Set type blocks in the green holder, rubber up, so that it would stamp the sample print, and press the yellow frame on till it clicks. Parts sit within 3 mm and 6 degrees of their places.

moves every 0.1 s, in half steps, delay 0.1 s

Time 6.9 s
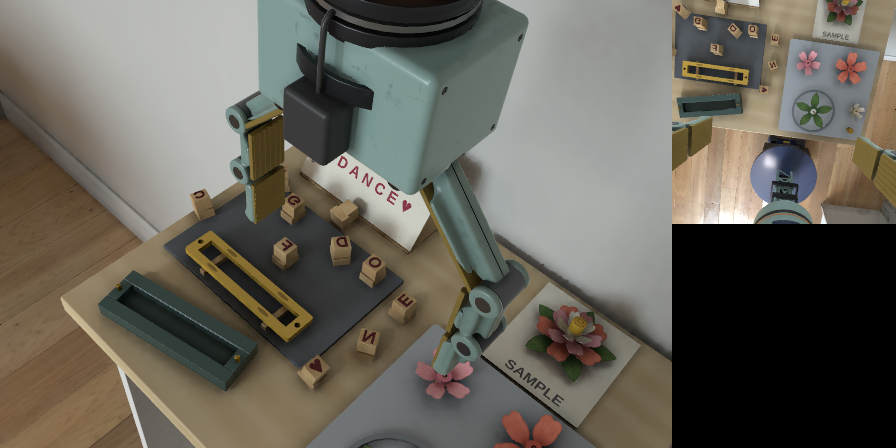C548 R511607332500600500573500431176e460443260

hold
R494502508
R487506525
R472512553
R454516585
R443520604
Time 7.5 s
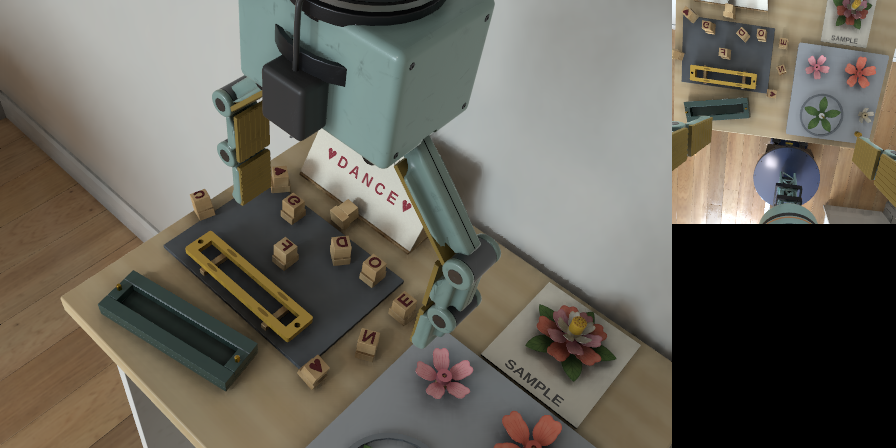C548 R505609343500600499573499431176e460446268

R440522607
R441522607
R440520607
R450518587
R468512558
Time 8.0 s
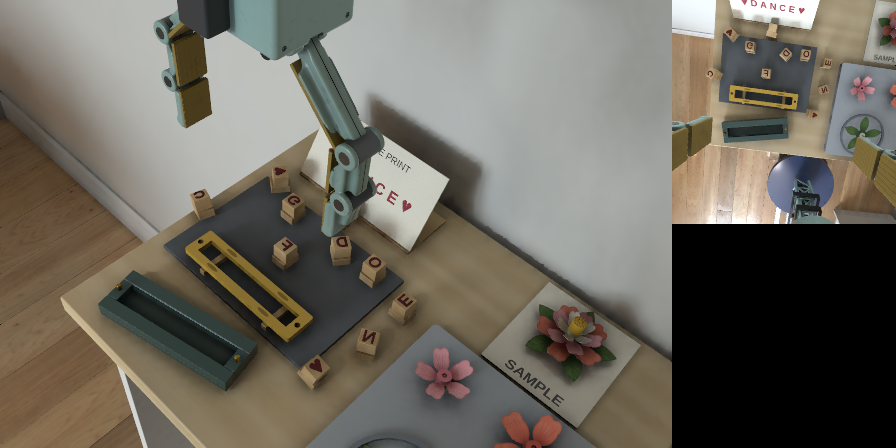C548 R491614369501600498573498431176e457452285

R485506528
R495502511
hold
hold
R501502498502500501460
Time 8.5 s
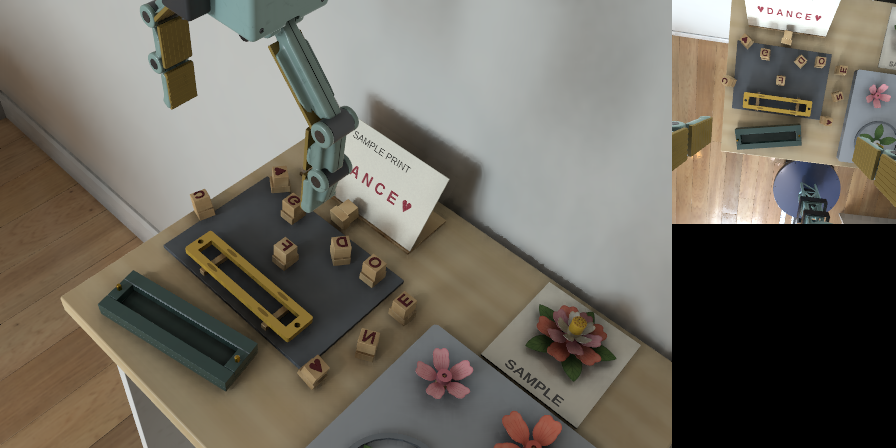C548 R488615375500600499573499431176e456455291

R506512492502500501460
R514526484503500503460
R528550471507500505460
R541570457508500506460
R543578451509500509460
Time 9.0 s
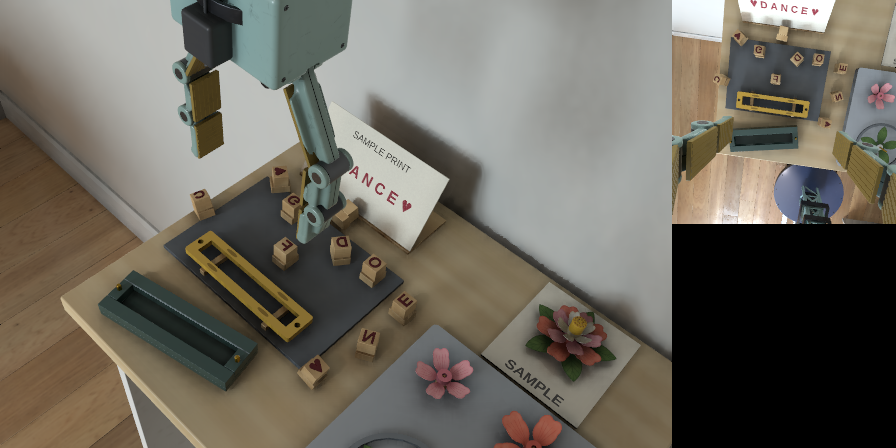C548 R492624370498600503573504432127e459456291

R543580451510500507460
R544582450508500506460
R544582450508498506460
R546584450508498506460
R543580453508500506472
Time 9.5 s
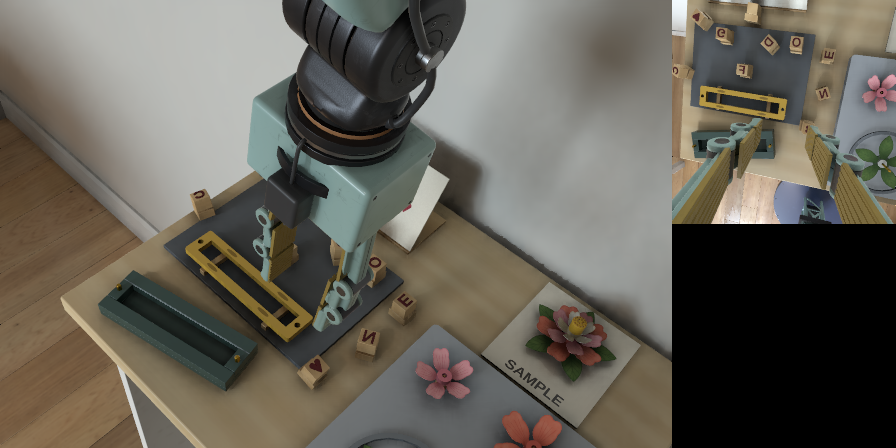C548 R504646357490599511573515433055e476462293

R531560465
R519540478502500501500
R505528489
R503526497501500498500
R499514502
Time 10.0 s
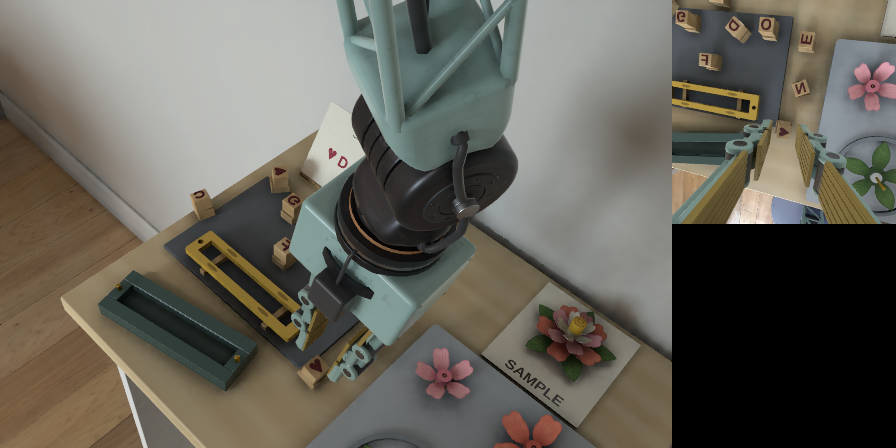C548 R510661350486598515572520434034e491471297

hold
hold
R500500500
R500504500
R500512500502504505500
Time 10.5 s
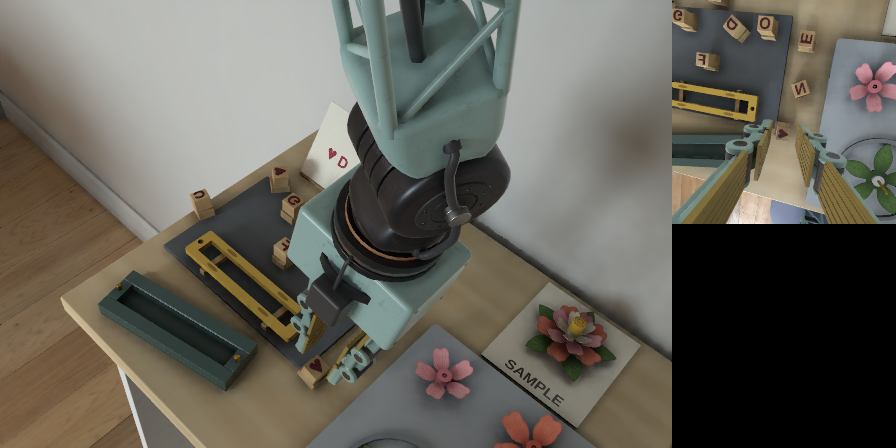C548 R510661350487598515572520434034e491471297

R499524502505508509500
R498530504503506508500
R496528505
R496520505502500501500
R497514503503500499476
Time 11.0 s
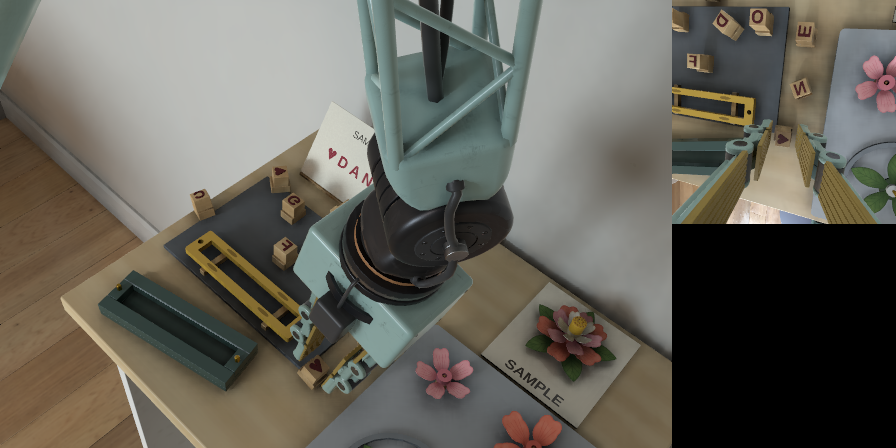C548 R509668351483597517569524432034e496477301

hold
R500502500500500500500
hold
hold
hold
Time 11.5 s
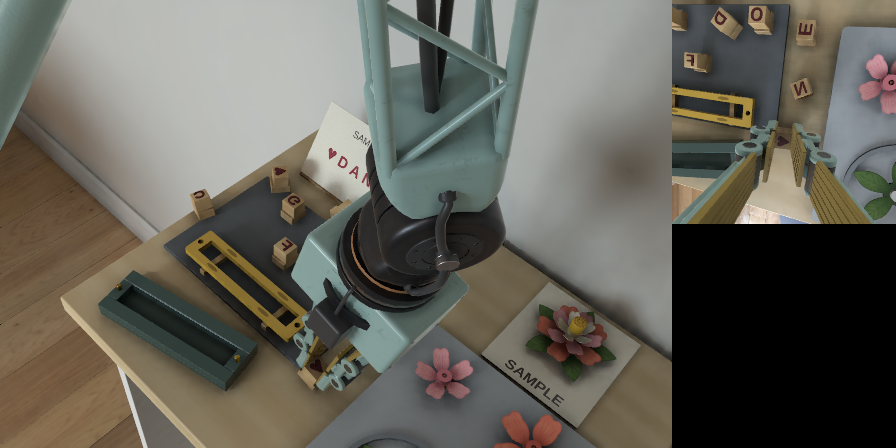C548 R509669351483597518569524432019e496477301

R500498500
R500486500
R500472500
R500454500
R497446501
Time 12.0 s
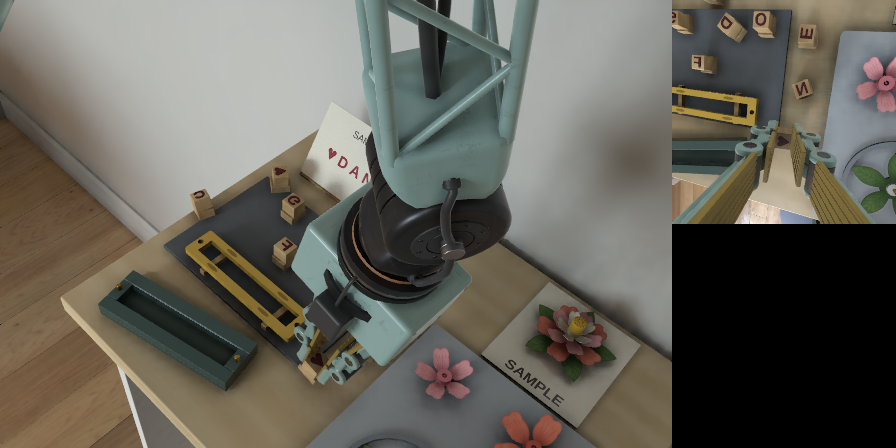C548 R509663351483597518569524432019e494473298

R484450506498510499500
R470466513496522498500
R455484517495530498500
R447496520493536497500
R445500521493538497500
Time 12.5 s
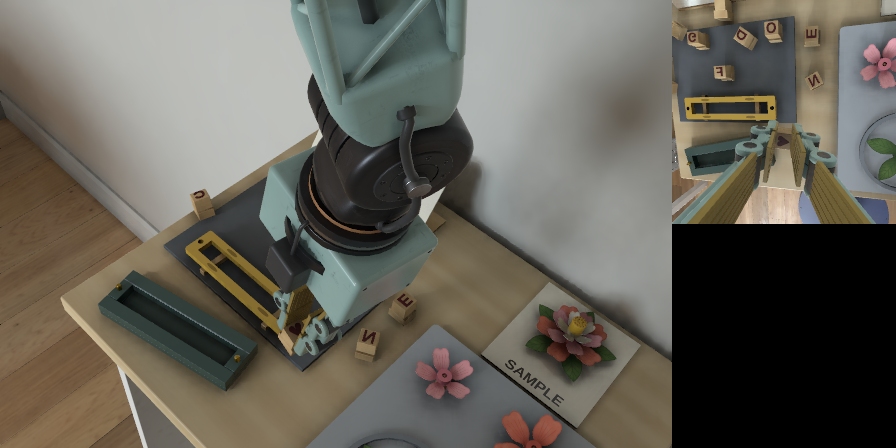C548 R502655353488598518556521420019e484467295

R445500521495538498500
R450500519496534498500
R455498517496532500500
R458498516494530499500
R457500518494530499500
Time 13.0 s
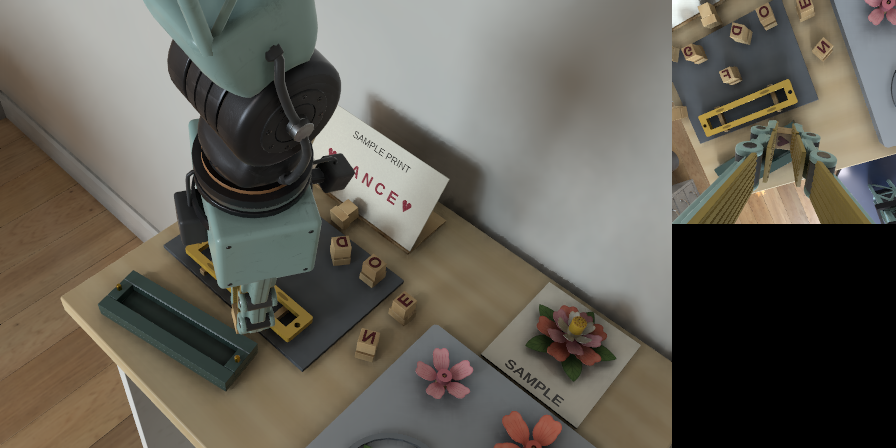C548 R487655359497599514523515404019e468465301

R454500519494532499500
R455500517495532502500
R452500518495534502500
R452500518495534502500
R448500519493536501500
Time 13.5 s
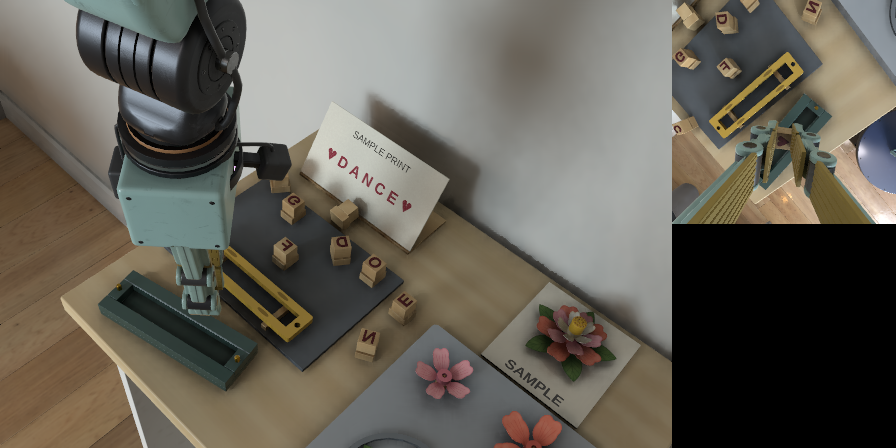C548 R475655364500600509495509401019e459465306

R440500522492542503500
R431502528492548503500
R431502526491548505500
R445502521494538504500
R463504514498526505500
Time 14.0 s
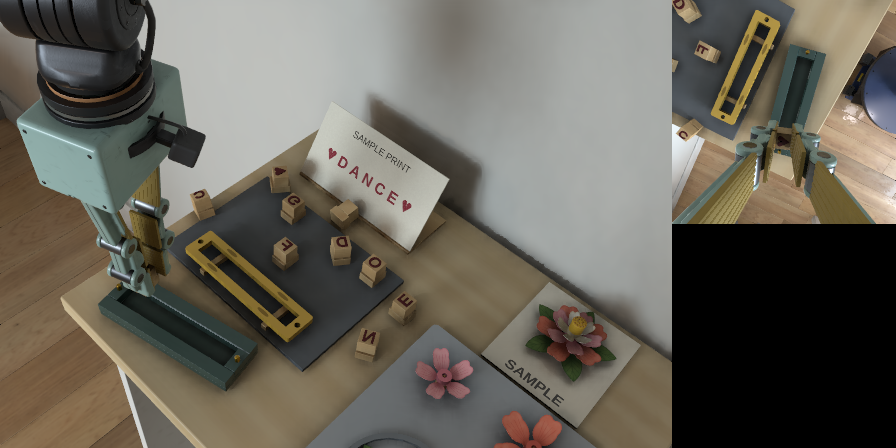C548 R459655370502600501455502411019e447468312

R480514506500514504500
R495522502
R500516500501500503500
hold
hold
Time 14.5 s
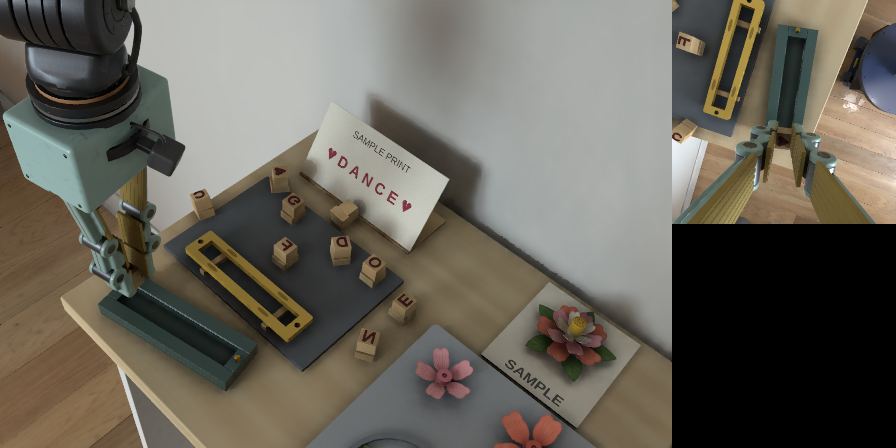C548 R455659372500600500448500415019e445471316

hold
hold
R500502500
R502506501
R502510501
R500510500
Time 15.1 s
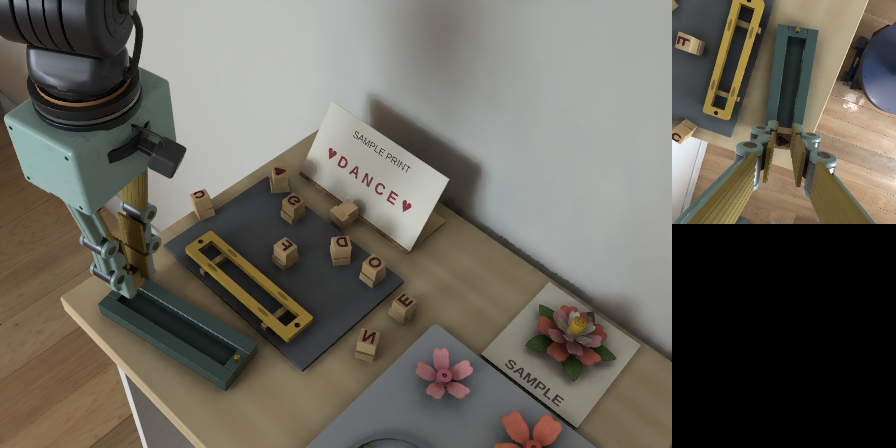C548 R455659372500600500448500415019e445471316

R500510500
R500510500
R500512500
R500512500
R500512500
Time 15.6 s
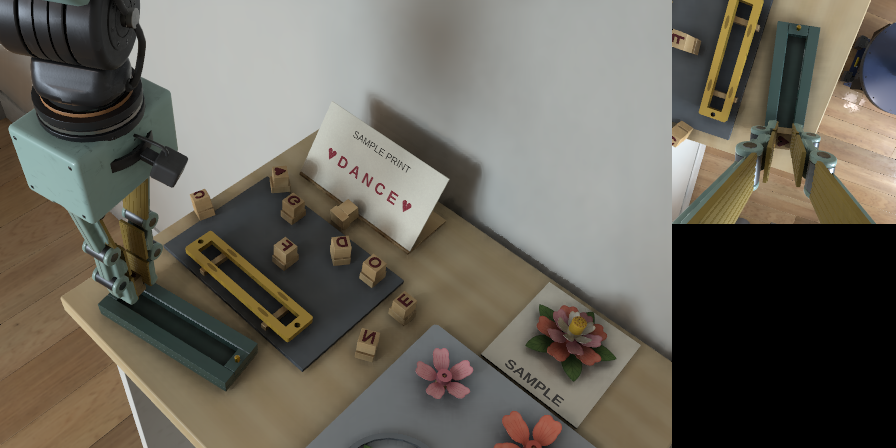C548 R455663372500600500448500415019e446473319

R500510500
R500510500
R500510500
R500512500
R500512500
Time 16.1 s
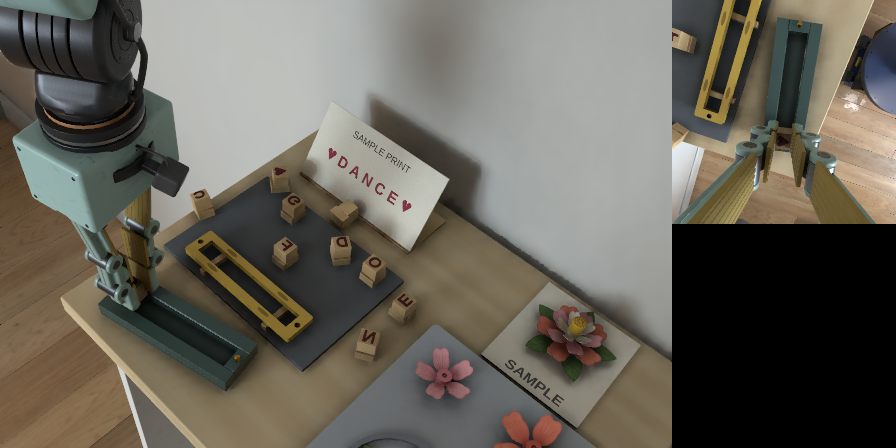C548 R455666372500600500448500415019e446475321

R497510501
R497506501
R499506502
R500506500
R500500500
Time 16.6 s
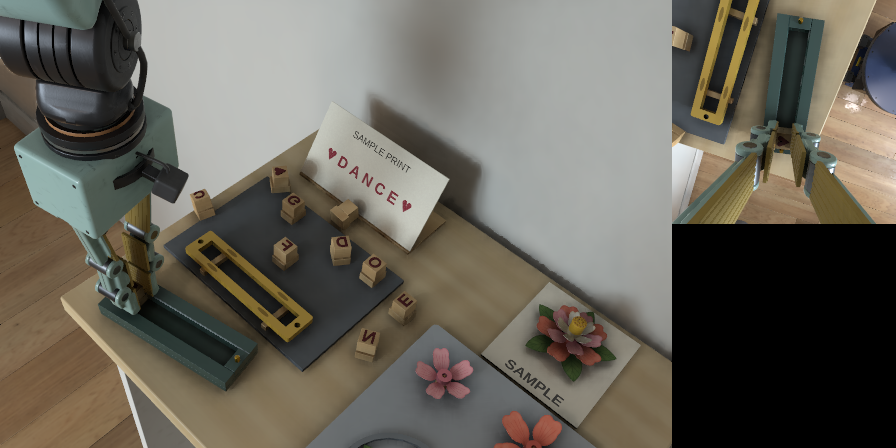C548 R455668372500600500448500415019e446476323

hold
hold
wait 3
R500500500500500500513
hold
hold
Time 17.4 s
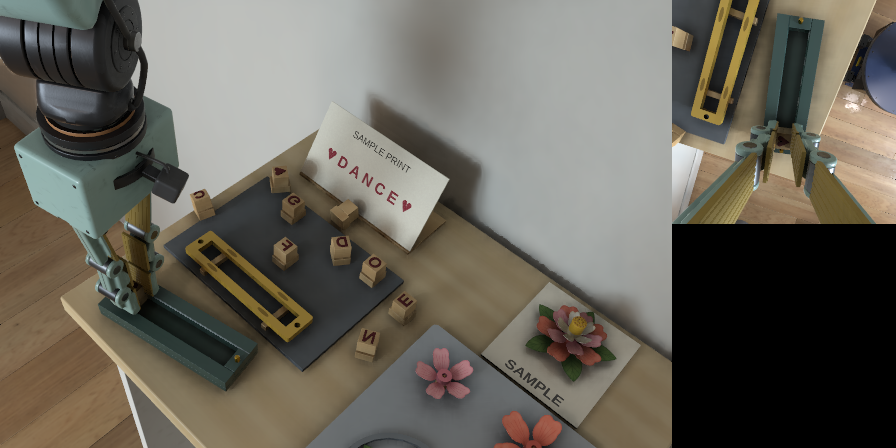C548 R455668372500600500448500415021e446476322

hold
hold
R500492500
R500478500
R500462500
R500448500500500500503
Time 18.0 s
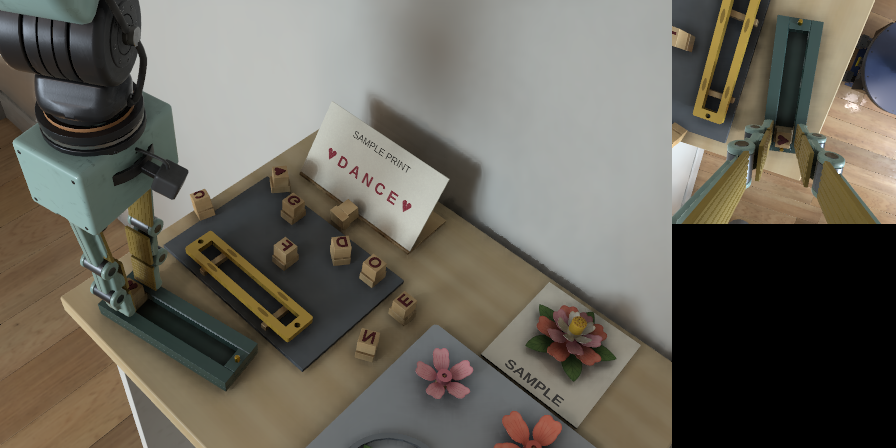C548 R455665372500600500448500415032e446475321

R511454500500496500500
R529478500498486499500
R561500501498470499500
R593504502500454500500
R616500501500444500500
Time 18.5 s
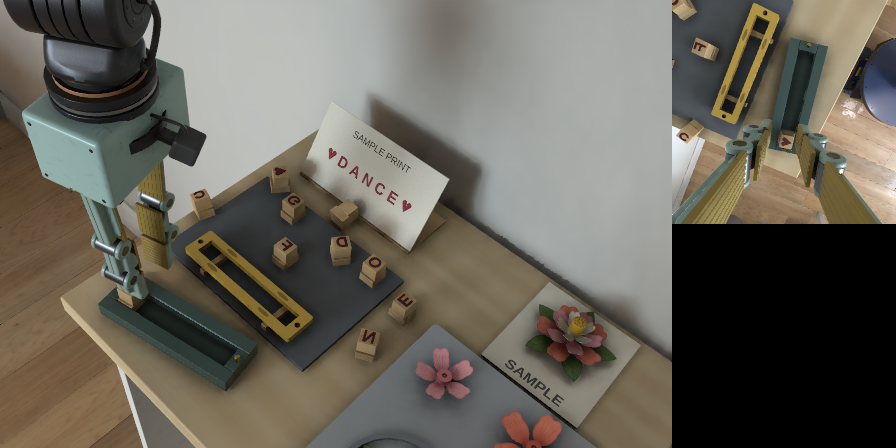C548 R461657372500600500458500409035e449470315

R620500501500442500500
R620500501501440498500
R623500500499440497500
R624502500500440496500
R624504500502438496500
